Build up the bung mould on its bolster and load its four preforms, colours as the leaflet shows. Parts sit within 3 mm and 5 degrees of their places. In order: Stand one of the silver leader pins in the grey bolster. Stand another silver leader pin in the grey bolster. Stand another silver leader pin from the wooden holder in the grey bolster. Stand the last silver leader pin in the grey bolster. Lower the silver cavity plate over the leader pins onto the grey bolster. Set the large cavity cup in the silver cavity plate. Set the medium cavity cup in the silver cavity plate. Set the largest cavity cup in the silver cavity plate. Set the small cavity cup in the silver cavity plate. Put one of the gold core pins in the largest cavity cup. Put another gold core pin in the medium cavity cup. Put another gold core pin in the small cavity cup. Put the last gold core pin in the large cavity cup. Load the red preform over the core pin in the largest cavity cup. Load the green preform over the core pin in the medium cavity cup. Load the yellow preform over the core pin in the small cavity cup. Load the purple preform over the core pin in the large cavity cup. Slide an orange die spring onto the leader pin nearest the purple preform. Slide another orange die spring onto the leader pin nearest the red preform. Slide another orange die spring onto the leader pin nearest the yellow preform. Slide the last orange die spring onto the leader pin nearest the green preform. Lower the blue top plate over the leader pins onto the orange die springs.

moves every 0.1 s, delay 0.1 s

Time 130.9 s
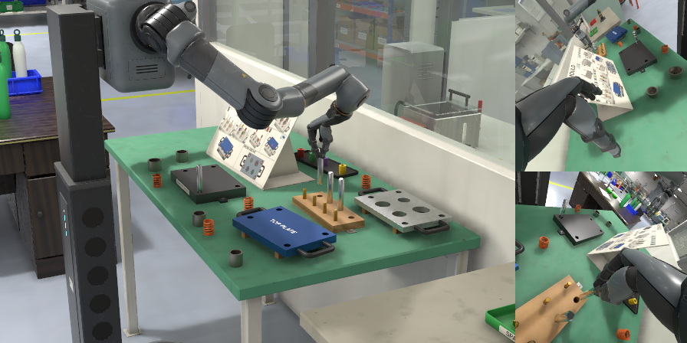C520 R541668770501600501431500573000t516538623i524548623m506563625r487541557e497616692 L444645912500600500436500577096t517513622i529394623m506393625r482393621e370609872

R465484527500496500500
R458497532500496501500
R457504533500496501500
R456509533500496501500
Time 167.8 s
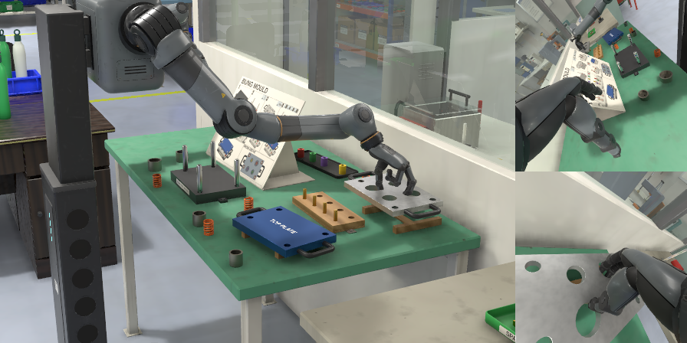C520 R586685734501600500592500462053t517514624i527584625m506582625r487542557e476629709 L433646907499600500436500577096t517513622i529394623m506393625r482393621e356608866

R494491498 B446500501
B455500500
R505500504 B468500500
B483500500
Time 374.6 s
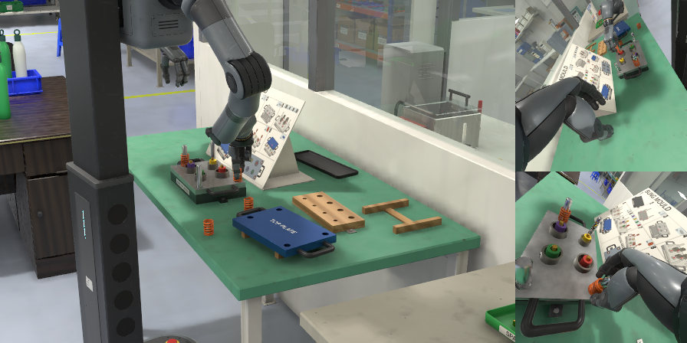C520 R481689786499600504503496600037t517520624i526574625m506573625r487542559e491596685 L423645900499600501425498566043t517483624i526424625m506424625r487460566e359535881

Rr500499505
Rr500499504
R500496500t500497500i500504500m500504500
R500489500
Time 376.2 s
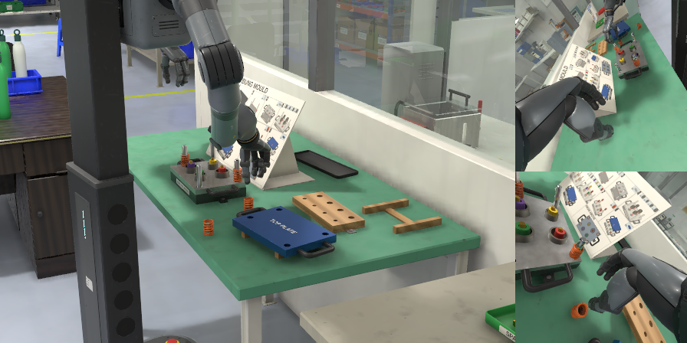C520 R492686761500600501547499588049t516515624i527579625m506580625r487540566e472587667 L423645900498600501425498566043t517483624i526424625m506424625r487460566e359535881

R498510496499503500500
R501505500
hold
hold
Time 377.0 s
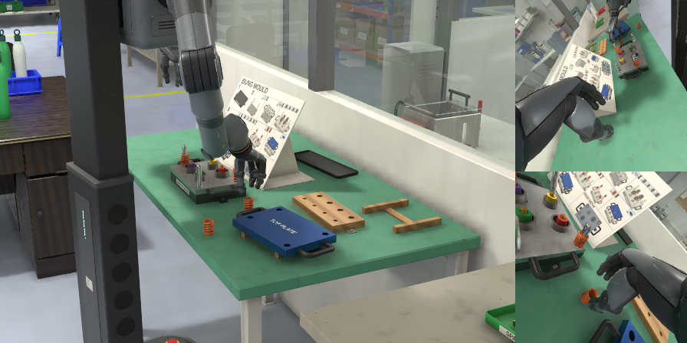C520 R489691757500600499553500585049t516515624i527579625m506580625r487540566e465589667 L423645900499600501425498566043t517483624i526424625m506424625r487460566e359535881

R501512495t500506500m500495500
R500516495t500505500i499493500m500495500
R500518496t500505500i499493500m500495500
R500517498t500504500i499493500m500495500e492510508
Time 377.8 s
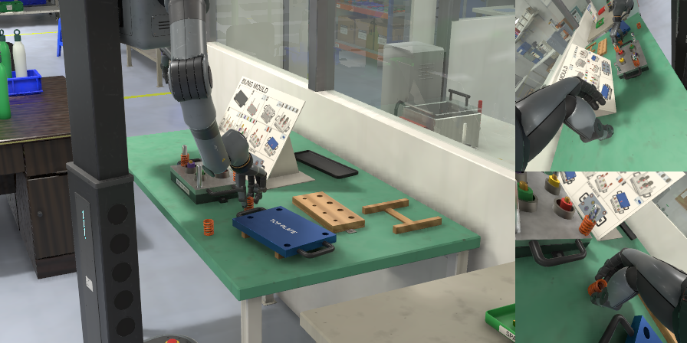C520 R490701755500600500553500585024t517526624i525565626m506568625r487540566e459595670 L423645900499600501425499566043t517483624i526424625m506424625r487460566e359535881

Rm500494500
Rt501507498i499494498m500498499
Rt501514497i499491498m500498498r500500498
Rt502517497i499491498m500497498r500500497
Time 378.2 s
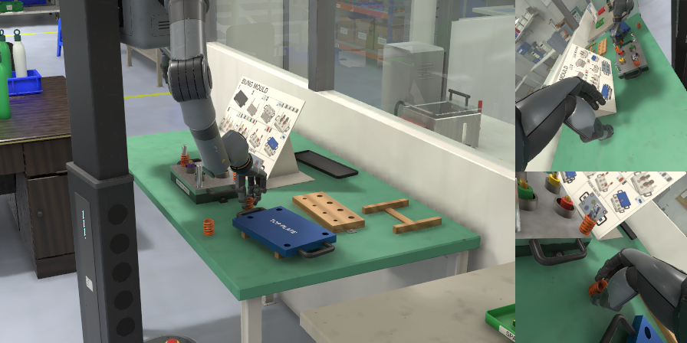C520 R490701755500600500553500585022t516524624i525562625m506563625r487540566e458595671 L423645900499600501425498566043t517483624i526424625m506424625r487460566e359535881

Rt502515497m500496498
Rm500495498r500500497
R500499500i499490498r500500497
R500493500t503515497
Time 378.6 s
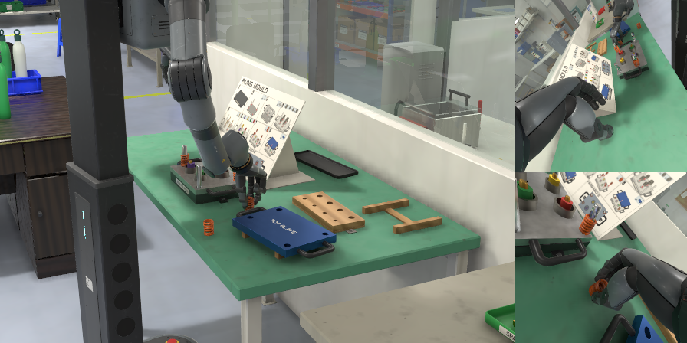C520 R490701755500600500553500585020t516527624i525562625m506564625r487540563e458595671 L423645900499600501425498566043t517483624i526424625m506424625r487460566e359535881

R501485502500499500500i499490497r500500497
R503479512500496500500
R504477524500491500500t502516496r500501497
R507479537500486500500i499489496m500494497
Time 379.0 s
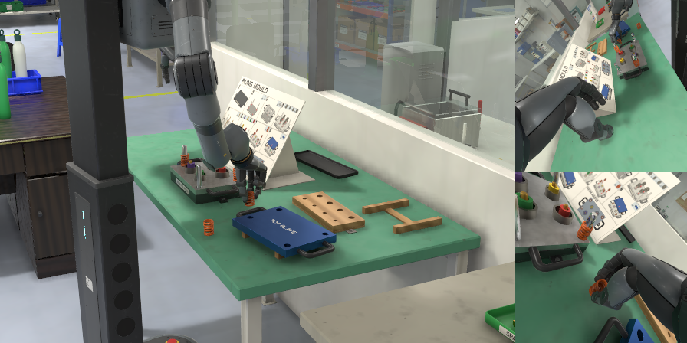C520 R490696757500600500551500586020t516527624i525562626m506564625r487540559e464592669 L423645900499600501425499566043t517483624i526424625m506424625r487460566e359535881

R509483546500483500500t503518495i499488496m500493497
R509485550500482501500r500501499
R507485549500481501500e559496536
R504484547500481500500r500501499e555494540
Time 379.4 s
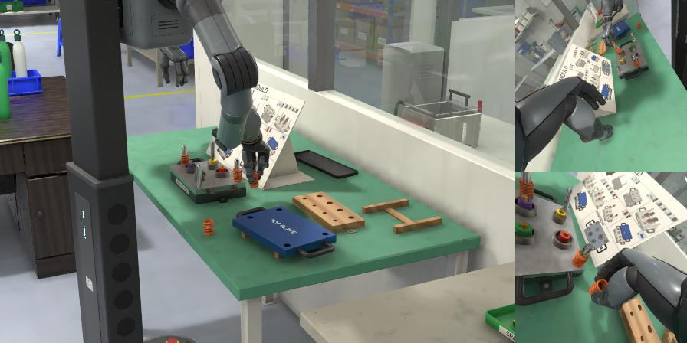C520 R493688775500600501529499596019t516527624i525562625m506563624r487542557e487592677 L423645900498600501425498566043t517483624i526424625m506424625r487460566e359535881

R501484546500481500500
R495484545500481500500
R491484543500481500500
R485484541500481501500
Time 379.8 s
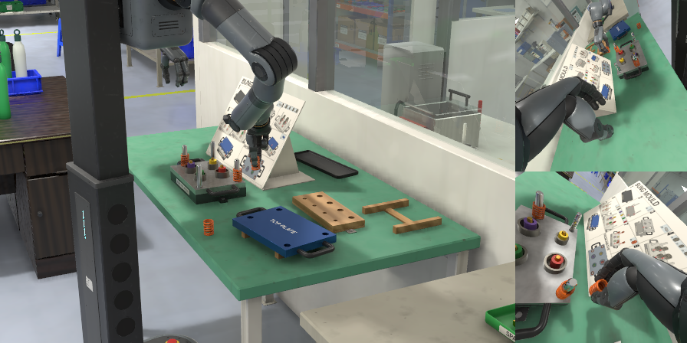C520 R493682795500600500501500600019t516527624i525562625m506563624r486542556e508589695 L423645900498600501425498566043t517483624i526424625m506424625r487460566e359535881

R480484539500481501500
R474484537500481500500
R469485535500481500500e518486551
R464485533500481500500e514485553
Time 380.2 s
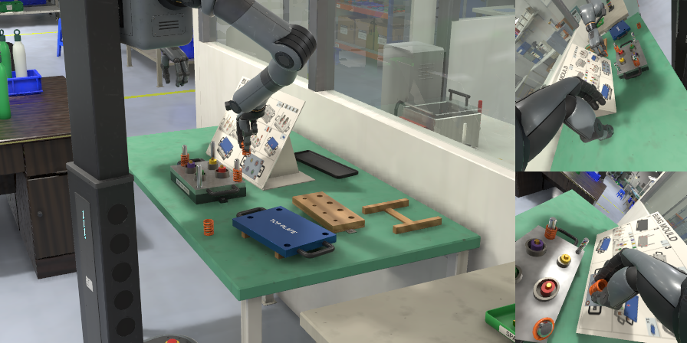C520 R485675812500600500473500596019t516527624i525562625m506563624r486543556e519584716 L423645900498600501425498566043t517483624i526424625m506424625r487460566e359535881

R461484531500482500500e509484555
R460484530500482501500
R463486529500482501500
R472493523500484500500
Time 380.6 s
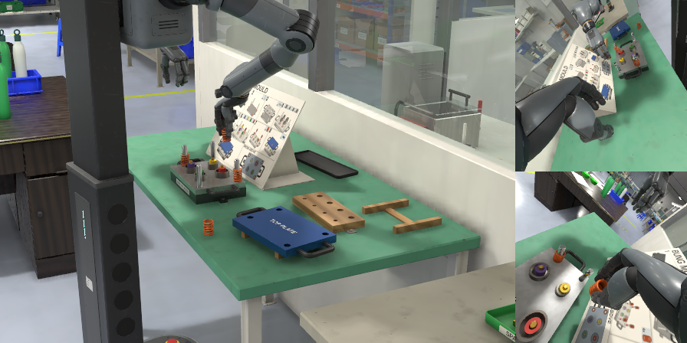C520 R467668827500600500445500583019t516527624i525562625m506563624r486543556e523575746 L423645900498600501425498566043t517483624i526424625m506424625r487460566e359535881

R481499515500488500500
R491503506500493500500
R498503501501496501500
R501502499
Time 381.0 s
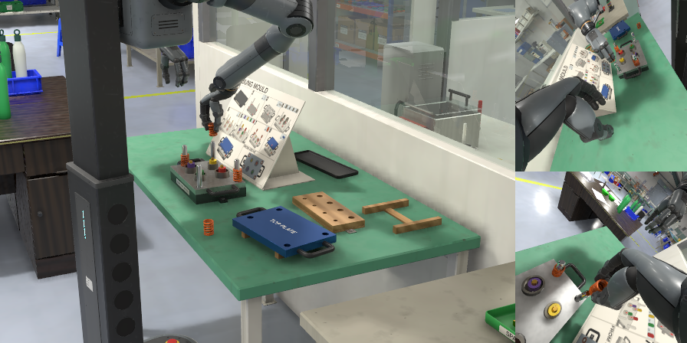C520 R459668833501600499433501574019t516527624i525562625m506563624r486543556e521571756 L423645900499600501425499566043t517483624i526424625m506424625r487460566e359535881

hold
hold
hold
hold
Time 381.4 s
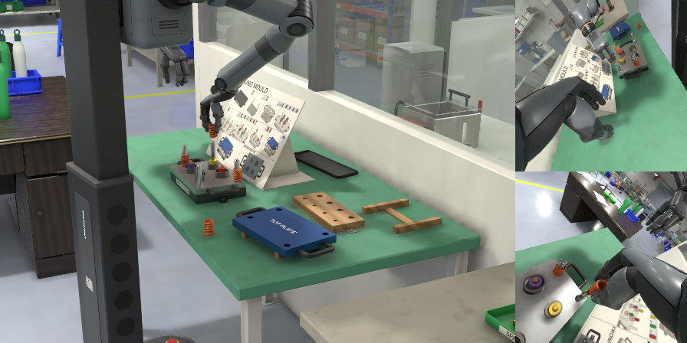C520 R460669832500600500432499573019t516527624i525562625m506563624r486543556e521571756 L423645900498600501425498566043t517483624i526424625m506424625r487460566e359535881

R499502500
R499504499499500500500
R500505498
R501505499
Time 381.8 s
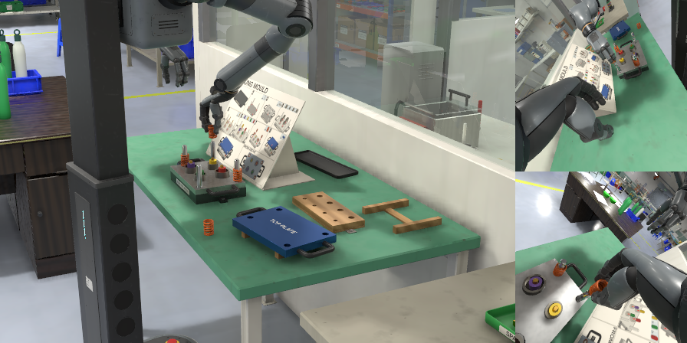C520 R459670832499600500432500573019t516527624i525562625m506563624r486543556e521572756 L423645900499600501425499566043t517483624i526424625m506424625r487460566e359535881

R500506499
R499506499
R500506499
R500505500
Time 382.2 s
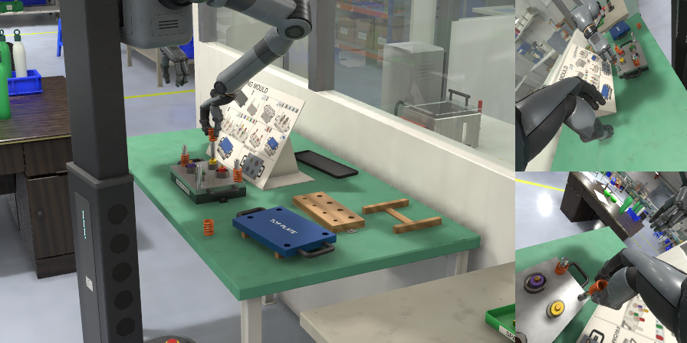C520 R459672832500600499432500573019t516527624i525562625m506563624r486543556e520573757 L423645900499600501425499566043t517483624i526424625m506424625r487460566e359535881

hold
hold
R500500500
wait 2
R500503499
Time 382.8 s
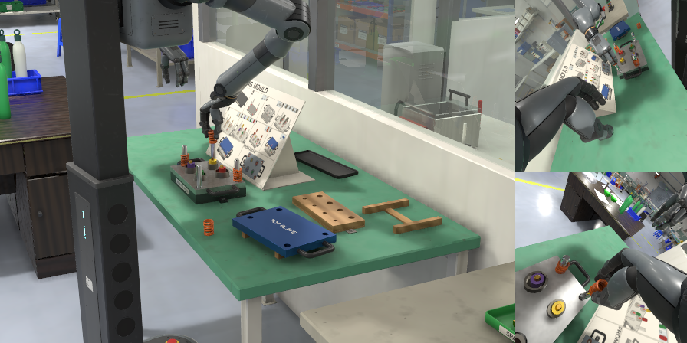C520 R459674832500600499432500573019t516527624i525562625m506563624r486543556e520574757 L423645900499600501425499566043t517483624i526424625m506424625r487460566e359535881

R500506499t504519495m500494498
R500512500499500500500
R500517500
R500519500
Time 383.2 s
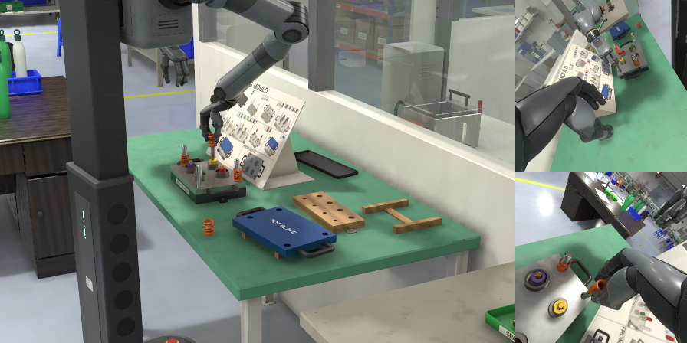C520 R460677832500600499432501573019t516527624i525562626m506563624r486543556e519576757 L423645900498600501425498566043t517483624i526424625m506424625r487460566e359535881

R500519499
R501517499
R500516499
R500513500
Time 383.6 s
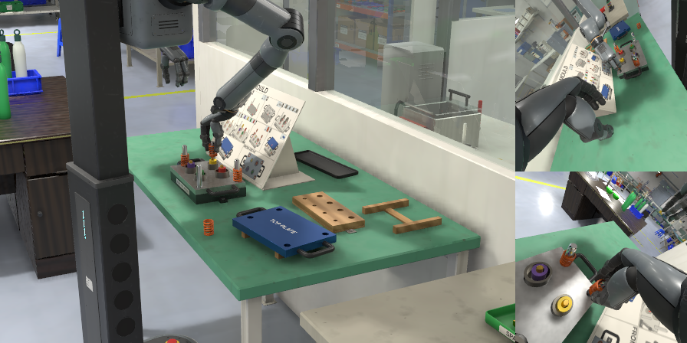C520 R460685832499600498432501573019t516527624i525562626m506563624r486543556e516580758 L423645900499600501425498566043t517483624i526424625m506424625r487460566e359535881

R500509500
R500505500
R500503500
hold
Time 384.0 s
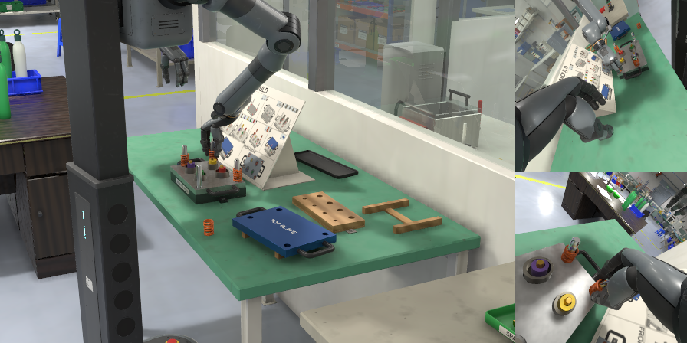C520 R460689832499600499432501573019t516527624i525562626m506563624r486543556e514583759 L423645900499600501425498566043t517483624i526424625m506424625r487460566e359535881

hold
hold
R501498500t502509498i499494498m500497499
Rt500499500i500499500m500499500
R500498500i500501500m500501500
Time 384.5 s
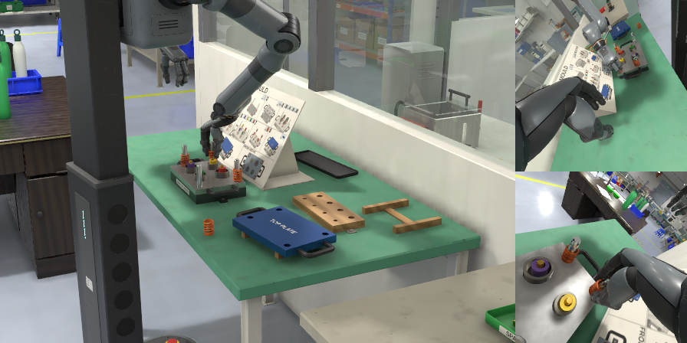C520 R460689832500600499432501573020t517526624i525562626m506563624r486543556e513583759 L423645900499600501425498566043t517483624i526424625m506424625r487460566e359535881

Rt500499500i500502500m500502500
Rt500499500i500502500m500503500
Rt500498500i500503500m500503500
Rt500493499i501510499m500508500r500499504
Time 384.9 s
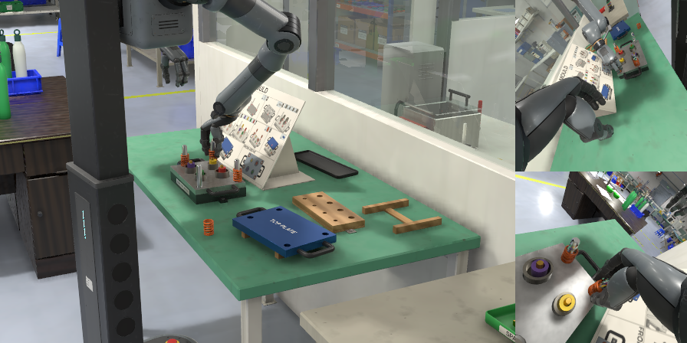C520 R460689832500600499432501573024t516524624i525564626m506565625r486543556e514583759 L423645900499600501425499566043t517483624i526424625m506424625r487460566e359535881

Rt500492499i501512499m500510500r500498506
Rt500495500i501509499r500498507
Rr500499506
hold
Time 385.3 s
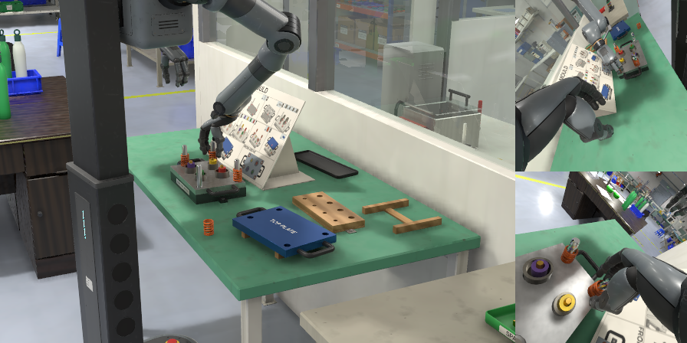C520 R460689832500600499432501573042t516517623i526575625m506575625r487540562e514583759 L423645900499600501425499566043t517483624i526424625m506424625r487460566e359535881

R500496499t501497500i500503500m500504500
R500490500r500500501
R500478500r500500501
R500465499t500499500
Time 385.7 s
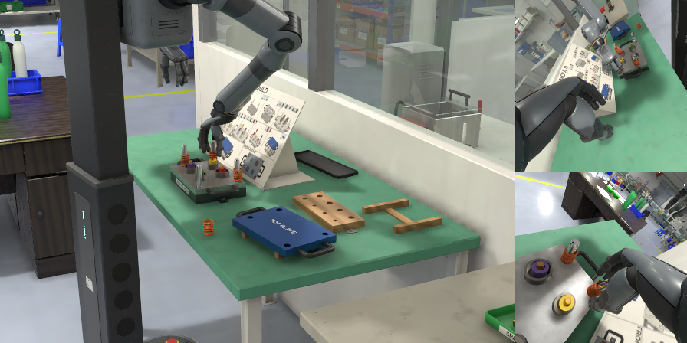C520 R460687832500600499432501573047t517515624i526578625m506579625r487540566e515582758 L423645900499600501425499566043t517483624i526424625m506424625r487460566e359535881

R503462492500501500500
R504468482500505500500
R507480471500510500500
R510494461500515500500
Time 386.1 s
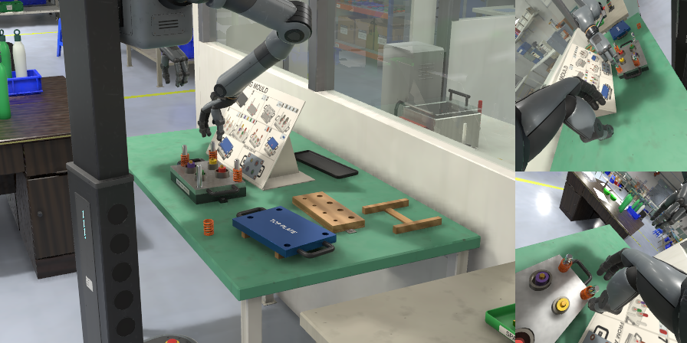C520 R460672829500600499434501575049t517514624i526579625m506580625r487540566e521575751 L423645900499600500425499566043t517483624i526424625m506424625r487460566e359535881

R511503454500518500500e496523430
R512506450500519500500
R512507449500519500500
R511508449500519500500
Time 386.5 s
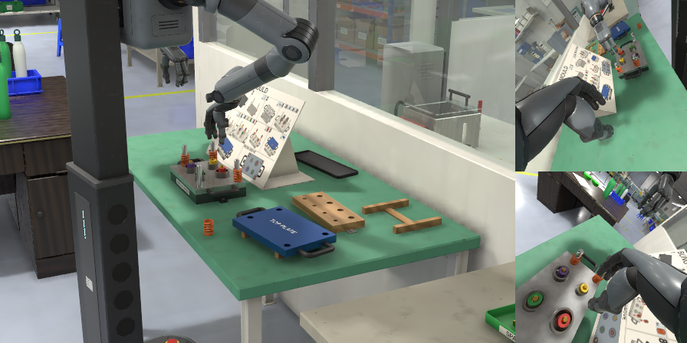C520 R465671810499600499454500589049t517514624i526579625m506580625r487540566e521583722 L423645900499600501425499566043t517483624i526424625m506424625r487460566e359535881

R510508449500519500500
R508508448499519499500
R506508447499519499500
R504508448500519500500
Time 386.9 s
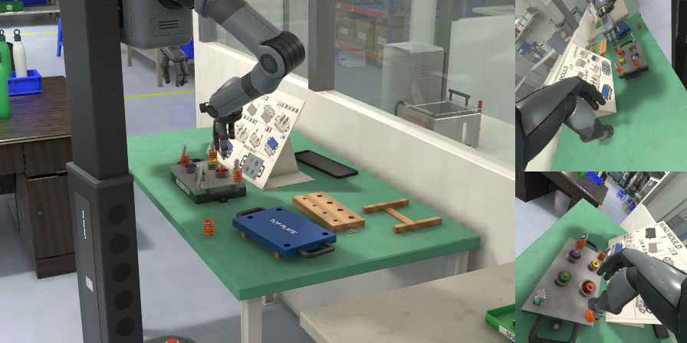C520 R470674789499600499481501598049t517514624i526579625m506580625r487540566e509586693 L423645900499600501425499566043t517483624i526424625m506424625r487460566e359535881

R503508448500519500500
R501508448500519500500e457483456
R498508448500519499500e456481461
R496508448500519499500
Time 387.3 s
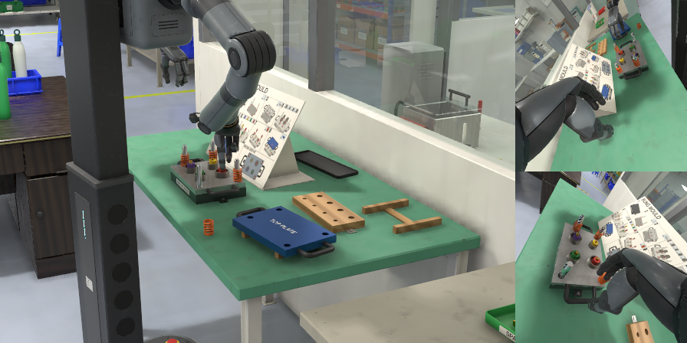C520 R472676767499600500509500600049t517514624i526579625m506580625r487540566e491580671 L423645900499600501425499566043t517483624i526424625m506424625r487460566e359535881

R494508447500519500500
R492508446500519500500
R490508446500519500500e465477483
R490508447500519500500e480478489
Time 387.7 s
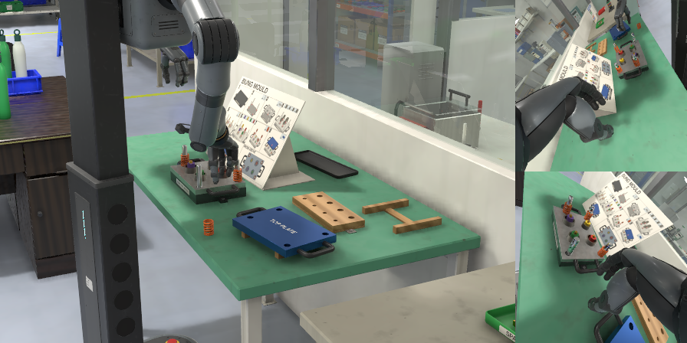C520 R470679745500600500536500593049t517514624i526579625m506580625r487540566e471570658 L423645900499600501425499566043t517483624i526424625m506424625r487460566e359535881

R491507450500518500500e490481493
R492507455500519500500e492486495
R494511462499517500500
R494519471499514500500
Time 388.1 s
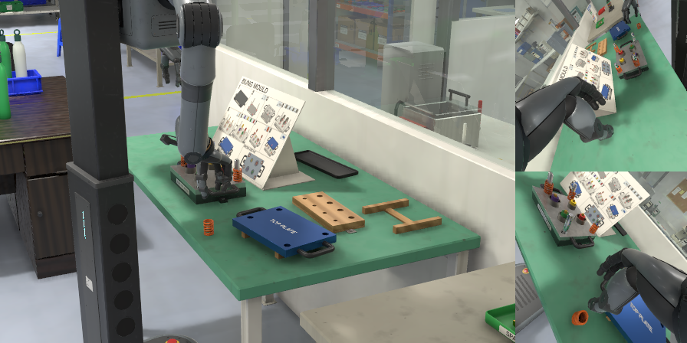C520 R466682723500600500561500579049t517514624i526579625m506580625r487540566e465562655 L423645900499600501425499566043t517483624i526424625m506424625r487460566e359535881

R496521482500509500500
R498516492500505500500
R500509498
R500504500499501500500
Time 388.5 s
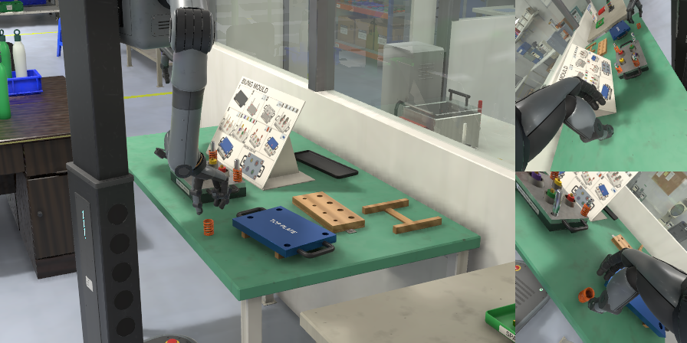C520 R464690715500600500572500570049t517514624i526579625m506580625r487540566e462566655 L423645900499600501425499566043t517483624i526424625m506424625r487460566e359535881

hold
hold
hold
R499503500t500505500i500495500m500495500
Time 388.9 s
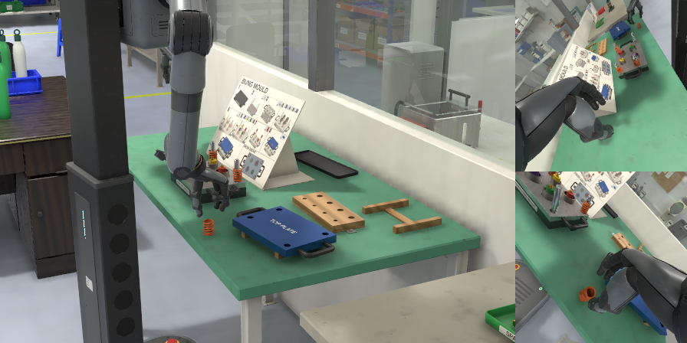C520 R464691715500600500572500569049t517514624i526579625m506580625r487540566e461567655 L423645900498600501425498566043t517483624i526424625m506424625r487460566e359535881

R499507500
R498512499501500500500t500505500i500495500m500495500
R498516499t500505500i500495500m500495500
R498518500t500504500i500495500m500495500
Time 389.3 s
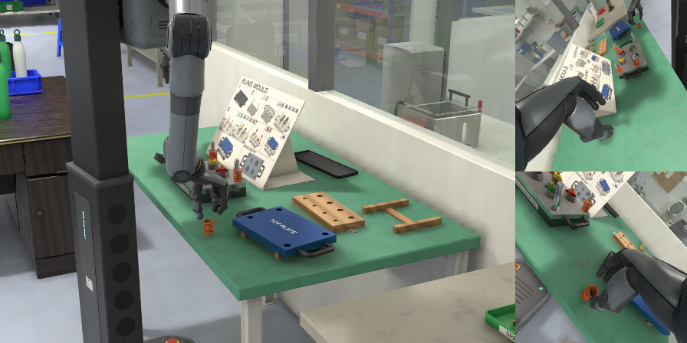C520 R464695714500600500572500569039t517519624i526574625m506575625r487540566e460571657 L423645900499600501425498566043t517483624i526424625m506424625r487460566e359535881

R500518500t500505500i500495500m500495500
R500513500t500505500i500495500m500495500
R500508500t500505500i500495500m500495500
Rt500505500i500495500m500495500
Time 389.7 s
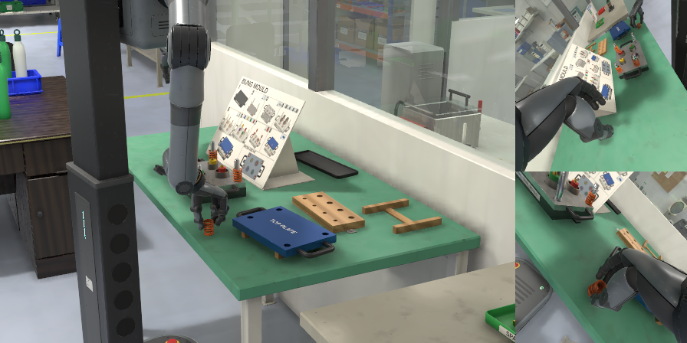C520 R464701714500600501572500569029t517524624i525568625m506569625r487540566e459575658 L423645900499600501425498566043t517483624i526424625m506424625r487460566e359535881

Rt500505500i500495500m500494500
Rt500501500i500499500m500499500
Rt500507498i500497499m500497498r500500499
Rt501514496i500495498m500495497r500500497
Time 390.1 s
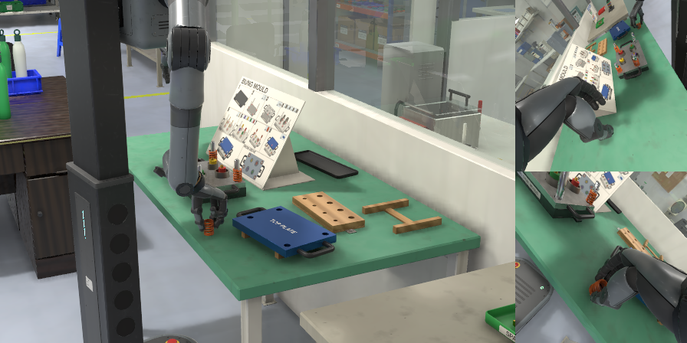C520 R463702714500600500572500569022t517526624i525564625m506565625r487540566e459576658 L423645900499600501425498566043t517483624i526424625m506424625r487460566e359535881

Rt501518495i499493498m500493497
Rt501516495r500500497
Ri499492498m500492497r500500497
Rm500491497r500500497
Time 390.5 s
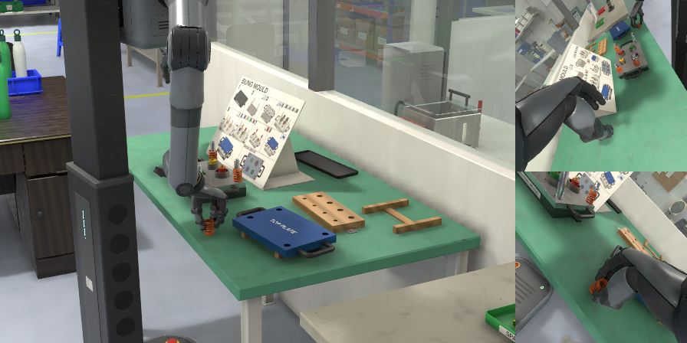C520 R463702714500600500572500569020t517528623i525564625m506565625r487540563e459576658 L423645900499600501425498566043t517483624i526424625m506424625r487460566e359535881

Rt502515496r500500497
R500499500
R500493500r500501497
R501485501
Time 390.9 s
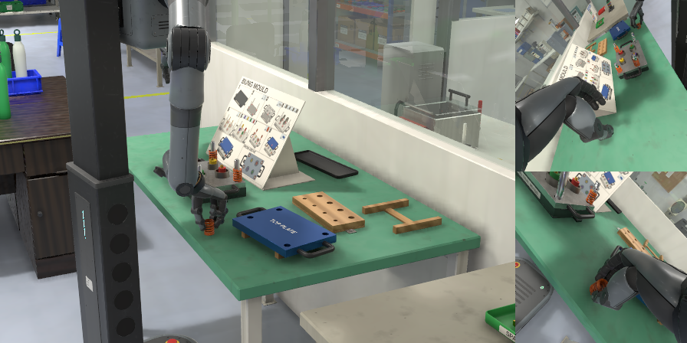C520 R463701714500600500572500569020t517528623i525564625m506565625r487540560e459575658 L423645900499600501425498566043t517483624i526424625m506424625r487460566e359535881

R505479508500496500500
R509477516500491500500m500492497r500501499
R515479526500486500500
R519483533500483500500
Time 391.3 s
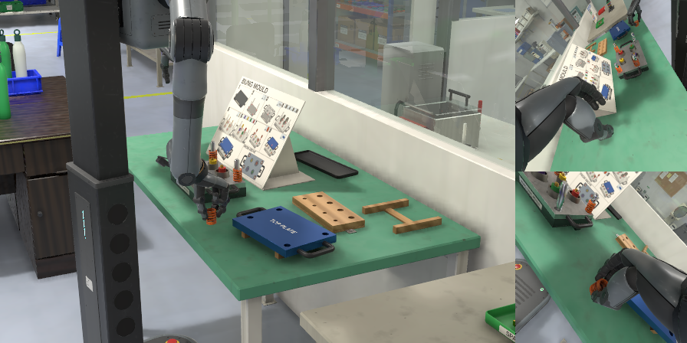C520 R465694718500600500568500573020t517528623i525564625m506565625r487541557e462570656 L423645900499600501425498566043t517483624i526424625m506424625r487460566e359535881

R521485536500482500500
R521485535500481500500
R517484535501481500500
R512484534501482500500
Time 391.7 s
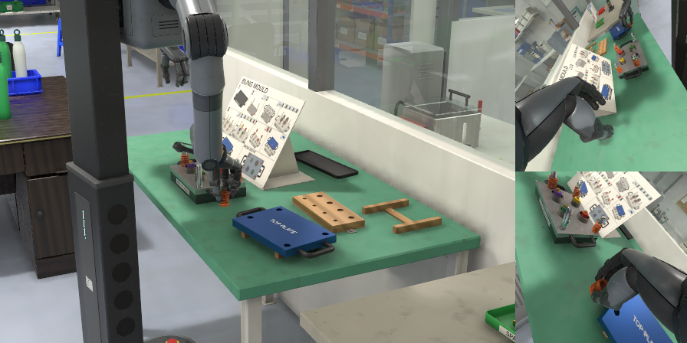C520 R474687732500600500546500589020t517528623i525564625m506565625r487542557e469569657 L423645900498600501425498566043t517483624i526424625m506424625r487460566e359535881

R507485534500482500500
R501485534500481500500
R496485532500481499500
R490485530500481500500
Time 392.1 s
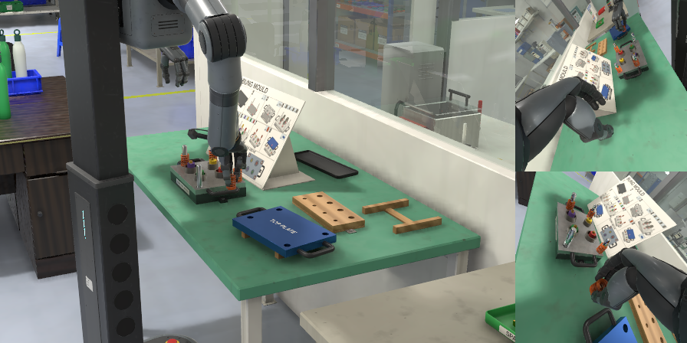C520 R477680747500600500520500598020t517528623i525564625m506565625r487542557e480570661 L423645900499600501425498566043t517483624i526424625m506424625r487460566e359535881

R484485529500481500500
R479484528500481500500
R473484528500481500500
R470485527500482500500
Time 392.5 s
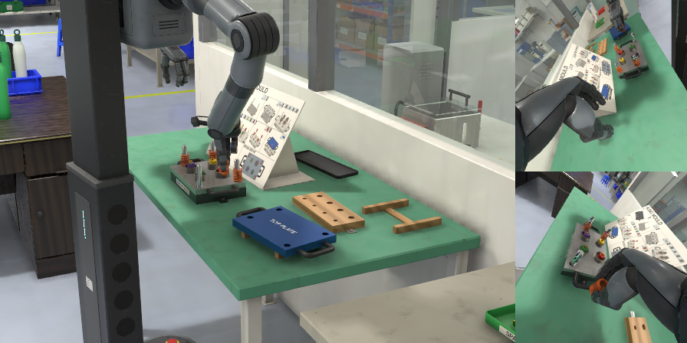C520 R471673760500600501492500600020t517528623i525564625m506565625r487542557e497570671 L423645900498600501425498566043t517483624i526424625m506424625r487460566e359535881

R469485527500482500500e531510534
R471486526500482500500e531510538
R479492519500484500500e523509534
R486500512499487500500e516507526
